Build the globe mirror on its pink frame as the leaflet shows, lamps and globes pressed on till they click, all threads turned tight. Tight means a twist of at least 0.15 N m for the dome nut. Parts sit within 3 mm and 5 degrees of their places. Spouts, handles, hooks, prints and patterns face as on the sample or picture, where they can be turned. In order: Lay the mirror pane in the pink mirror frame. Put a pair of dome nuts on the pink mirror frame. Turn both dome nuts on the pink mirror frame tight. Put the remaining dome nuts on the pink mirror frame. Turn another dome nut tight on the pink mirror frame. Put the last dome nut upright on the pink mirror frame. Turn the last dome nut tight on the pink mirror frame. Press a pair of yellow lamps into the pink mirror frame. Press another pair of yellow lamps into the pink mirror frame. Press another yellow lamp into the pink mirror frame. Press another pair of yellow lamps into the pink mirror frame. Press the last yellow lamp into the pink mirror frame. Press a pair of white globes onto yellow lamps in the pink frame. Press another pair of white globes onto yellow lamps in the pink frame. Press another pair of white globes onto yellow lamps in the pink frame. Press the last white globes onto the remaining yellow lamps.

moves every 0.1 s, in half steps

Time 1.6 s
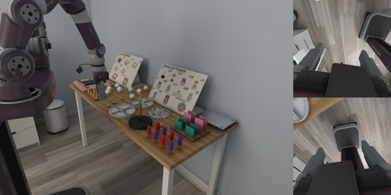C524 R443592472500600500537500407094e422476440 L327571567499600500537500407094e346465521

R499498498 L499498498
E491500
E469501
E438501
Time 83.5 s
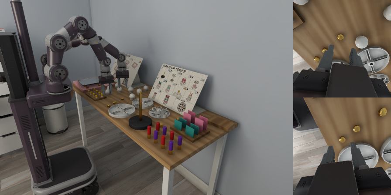C524 R430625559500600500585500553042e403509534 L454625591500600500600500507042e393533588

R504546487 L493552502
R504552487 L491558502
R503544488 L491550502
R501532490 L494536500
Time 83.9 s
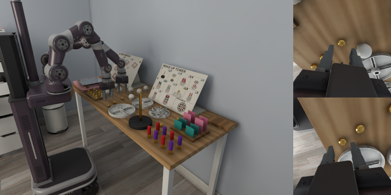C524 R432636557500600500585500553042e409515537 L452636592499600500600501507042e396539589

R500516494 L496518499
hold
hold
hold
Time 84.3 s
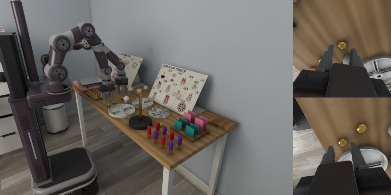C524 R432638556500600500585500553042e410517538 L452638591500600500600500507042e396540588

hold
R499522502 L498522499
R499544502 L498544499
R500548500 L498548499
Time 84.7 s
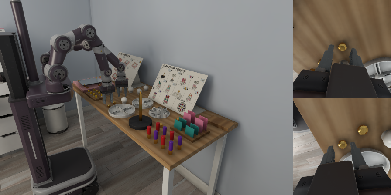C524 R432641556500600500585500553042e412520540 L452642591500600500600500507042e397543588

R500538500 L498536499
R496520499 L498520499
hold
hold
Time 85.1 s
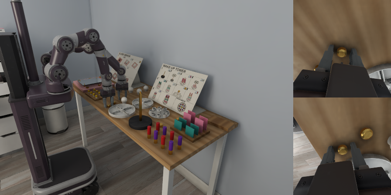C524 R432648556500600500585500553042e414524542 L452649591500600500600500507042e398547588

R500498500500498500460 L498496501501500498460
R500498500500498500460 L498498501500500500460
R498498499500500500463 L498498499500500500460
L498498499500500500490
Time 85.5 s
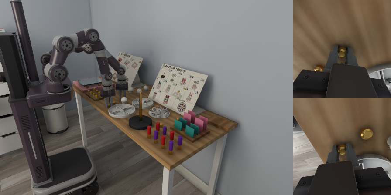C524 R432648556500600500584500553023e414524542 L452648591500600500600500507022e398547589

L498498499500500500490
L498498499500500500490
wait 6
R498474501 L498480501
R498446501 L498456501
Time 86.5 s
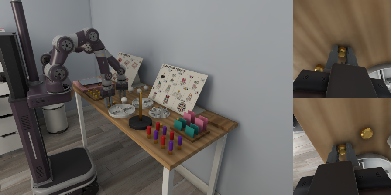C524 R432646556500600500585500553022e413523541 L452647591500600500600500507022e398546588

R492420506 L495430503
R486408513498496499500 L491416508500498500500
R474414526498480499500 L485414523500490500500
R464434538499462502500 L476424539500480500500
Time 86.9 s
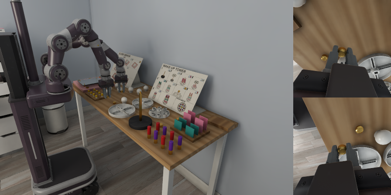C524 R430629559501600500581499558022e404511536 L451631594501600500600499510022e393534590

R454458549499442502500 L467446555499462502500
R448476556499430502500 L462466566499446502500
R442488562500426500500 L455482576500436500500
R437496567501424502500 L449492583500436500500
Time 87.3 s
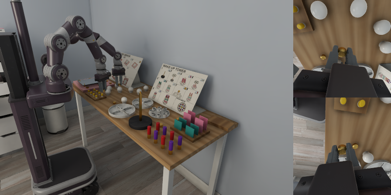C524 R420623570501600499547500589022e396508539 L443623607501600499590500544022e387526597

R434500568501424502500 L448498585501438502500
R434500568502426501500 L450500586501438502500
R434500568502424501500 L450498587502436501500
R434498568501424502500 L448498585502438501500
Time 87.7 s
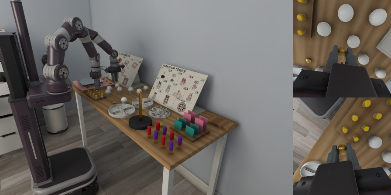C524 R407623585501600500494500600022e389510546 L432623625500600499561500579022e381522606

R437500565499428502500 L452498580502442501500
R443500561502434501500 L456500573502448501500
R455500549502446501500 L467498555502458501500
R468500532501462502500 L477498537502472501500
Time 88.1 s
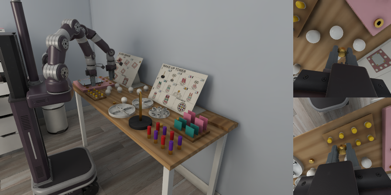C524 R395623597501600500450501586022e384513553 L423623640500600500527500596022e376521614

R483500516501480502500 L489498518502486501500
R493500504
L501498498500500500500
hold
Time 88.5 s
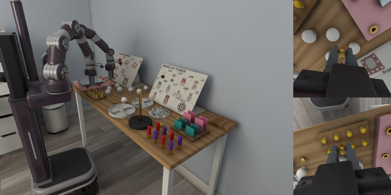C524 R393623600500600500442500582022e383514554 L422623642500600500521500598022e376521615

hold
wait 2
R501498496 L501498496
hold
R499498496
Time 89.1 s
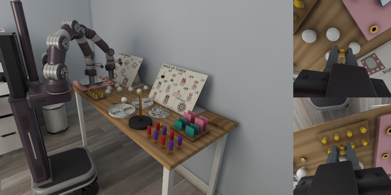C524 R393623600500600500442500582022e383514554 L422623642500600500522500598022e376521615

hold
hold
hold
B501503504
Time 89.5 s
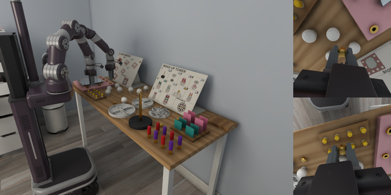C524 R393623600500600500442500582022e383514554 L422623642500600500521500598022e376521615

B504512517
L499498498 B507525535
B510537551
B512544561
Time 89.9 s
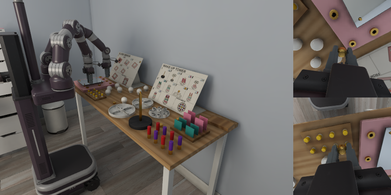C524 R383623617499600500434499575022e379514567 L407623662500600500510500599022e366521627

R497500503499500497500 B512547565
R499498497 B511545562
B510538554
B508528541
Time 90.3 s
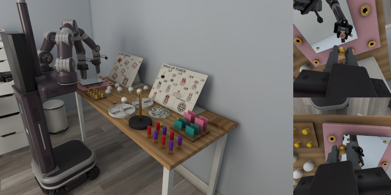C524 R362623642501600500422501562022e367513593 L378623691501600500493500600022e344521649

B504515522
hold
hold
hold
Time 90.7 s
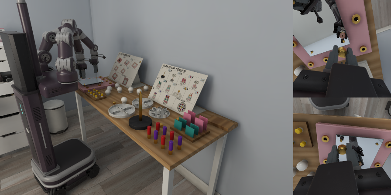C524 R360623644500600500420500561022e364513597 L375623693500600500491500600022e339521653

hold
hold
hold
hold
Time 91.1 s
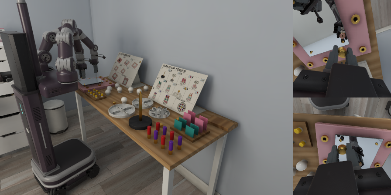C524 R360623644500600500420500561022e364514598 L375623694500600500491500600022e339521653

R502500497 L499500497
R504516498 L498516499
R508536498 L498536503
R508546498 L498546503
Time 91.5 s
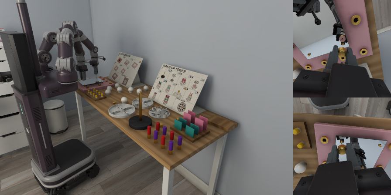C524 R361628644500600500420501560022e364516600 L374628694500600500491500600022e340523655

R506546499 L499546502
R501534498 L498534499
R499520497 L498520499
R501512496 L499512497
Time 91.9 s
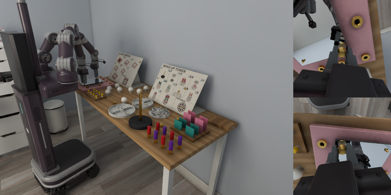C524 R362635644500600500420500561022e364520603 L374635694500600500491500600022e341528657

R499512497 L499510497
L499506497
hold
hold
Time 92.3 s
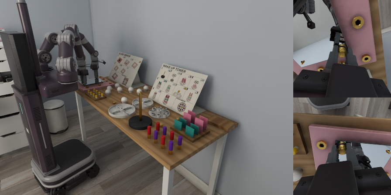C524 R362636644500600500420500561022e364521604 L374636694500600500491500600022e342529658

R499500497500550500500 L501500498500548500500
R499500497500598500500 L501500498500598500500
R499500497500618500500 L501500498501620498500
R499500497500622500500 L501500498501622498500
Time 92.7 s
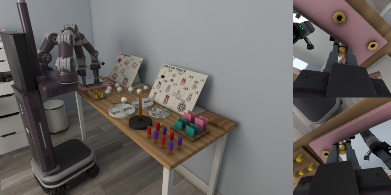C524 R362636644500600500465500594022e364521604 L374636694500600500545500589022e342529658

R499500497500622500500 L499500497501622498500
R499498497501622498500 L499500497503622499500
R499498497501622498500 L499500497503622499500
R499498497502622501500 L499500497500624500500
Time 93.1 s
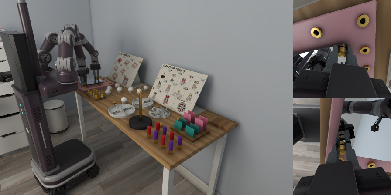C524 R362636644501600500560500580022e364522604 L374636694500600500599500510022e342529657

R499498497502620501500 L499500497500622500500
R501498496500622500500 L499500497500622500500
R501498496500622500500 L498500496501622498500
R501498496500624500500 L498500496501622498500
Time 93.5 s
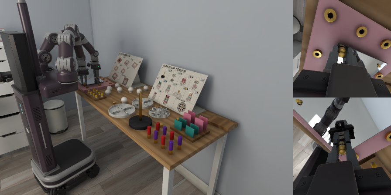C524 R362636644500600500600500505022e364521604 L375636694501600500571499429022e342529657

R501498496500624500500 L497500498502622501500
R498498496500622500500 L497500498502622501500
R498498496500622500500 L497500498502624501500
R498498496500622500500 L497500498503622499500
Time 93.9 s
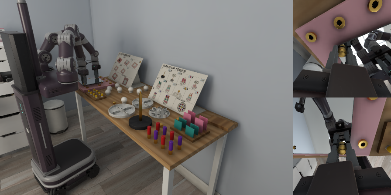C524 R362636644500600500566500425022e364522604 L375636694500600500489500401022e342529657

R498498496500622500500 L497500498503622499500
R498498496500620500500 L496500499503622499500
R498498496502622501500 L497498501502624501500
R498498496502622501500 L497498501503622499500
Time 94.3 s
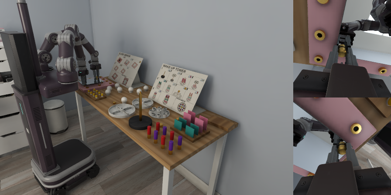C524 R362636644500600500484500401022e364522604 L375636694500600499416500446022e342529658

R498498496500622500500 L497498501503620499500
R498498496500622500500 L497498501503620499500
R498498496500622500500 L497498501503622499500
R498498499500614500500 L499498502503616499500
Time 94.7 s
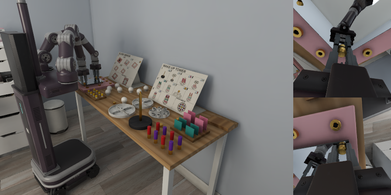C524 R362636644500600500414500450022e364522604 L374636694500600500404500530022e342529657

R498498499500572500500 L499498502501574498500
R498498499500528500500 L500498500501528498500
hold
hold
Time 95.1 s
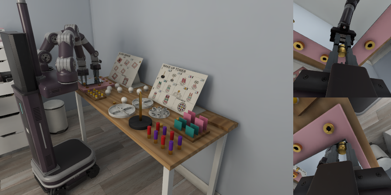C524 R362636644500600500405500470022e364522604 L374636694500600500413500550022e342529657

R498498499500450500511 L500498500500450500511
R498498499500400500500 L500498500500400500500
R499498497500378500500 L500498500500378500500
R499498497500376500500 L498498499500376500500
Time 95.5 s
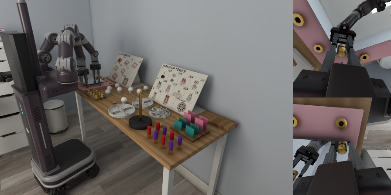C524 R362636644500600500445500417033e364522604 L374637694500600500401500484033e342529658

R499498497500378500500 L499498497500378500500
R501498498500376500500 L499498497499376502500
R501498498500376500500 L499498497499376502500
R501498498500376500500 L501498498500376500500
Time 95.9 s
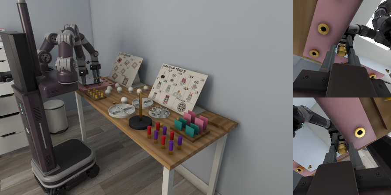C524 R362636644500600500531500405033e364522604 L374637694500600500451500413033e342529658

R499500497500378500500 L501498498500378500500
R499500497498378499500 L499498497500378500500
R499498497498378499500 L499498497499378502500
R500498500499376502500 L499498497497376501500
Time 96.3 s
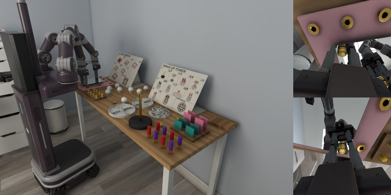C524 R362636644501600500594499465033e364522604 L374637694500600500537500407033e342529657

R501498498499376502500 L501498498500376500500
R499498497500378500500 L499498497500378500500
R499498497500376500500 L499498497500376500500
R499498497500378500500 L499498497500378500500
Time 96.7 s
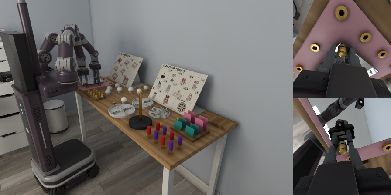C524 R362636644500600500586500552033e364522604 L374637694500600500596500472033e342529657

R501498498500378500500 L501498498500378500500
R499498497500378500500 L501498498498378499500
R498500499500378500500 L499498497498378499500
R498500499500378500500 L498498499499378502500
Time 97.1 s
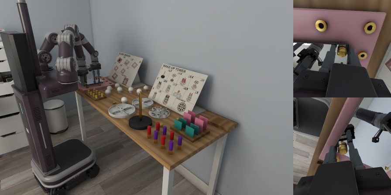C524 R361636644500600500514500599033e364522604 L374637694501600500582500557033e342529658

R501498498500378500500 L498498499499378502500
R501498498500376500500 L501498498500376500500
R499498497500376500500 L499498497500376500500
R499498497500394500467 L499498497500394500467
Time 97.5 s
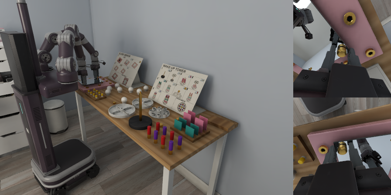C524 R362636644500600500432501573033e364522604 L374637694500600500508500600033e342529658

R501498498500478500500 L499498497500478500500
R501498498502566501500 L501498498503568499500
R501498498503612499500 L501498498503612499500
R501498498501624498500 L501498498500622500500
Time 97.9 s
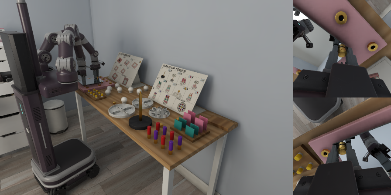C524 R361636644500600500470500595023e364522604 L374637694500600500551500586023e342529657

R501498498500624500500 L499498497500624500500
R501498498500624500500 L499498497501624498500
R502498497500624500500 L499498497501624498500
R501498496500624500500 L499498497501624498500
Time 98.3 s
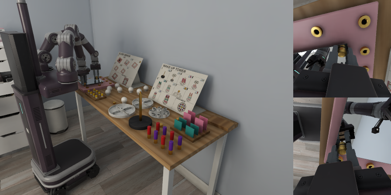C524 R361636644500600500557500582023e364522604 L374637694500600500599500513023e342529658

R501498496501624498500 L499498497503622499500
R501498496501622498500 L499498497503622499500
R501498496500622500500 L498498496500622500500
R501498496500624500500 L498496496500624500500
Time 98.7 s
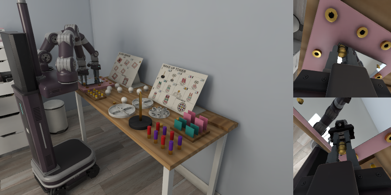C524 R362636645500600500600500508023e364522604 L375637694501600500573500432023e342529657

R499498494500624500500 L498496496500624500500
R499498494500624500500 L497496498500624500500
R499498494500624500500 L497496498503624499500
R499498494500624500500 L497496498503624499500
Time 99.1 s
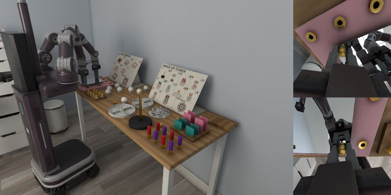C524 R362636644500600500575500434023e364522604 L375637694501600500503500400023e342529657

R498498496500622500500 L497496498502622501500
R498498496501622498500 L498496499502622501500
R498498496501624498500 L498496499503624499500
R498498496500622500500 L497496501503624499500
